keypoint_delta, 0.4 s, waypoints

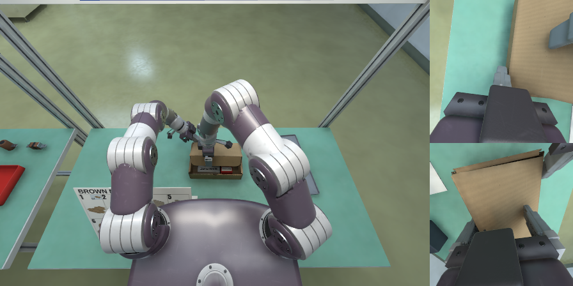R -27 750 400, 0 100 4, 2 -4 100, 94. L -87 810 516, 56 82 -7, -5 -6 -100, 0. Base. Head 0 58. Camera 881, 0 85 53, 100 0 0

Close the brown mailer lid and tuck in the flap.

R500518487502504516500495507 L500501501500499499500499499 B500500500 E500499
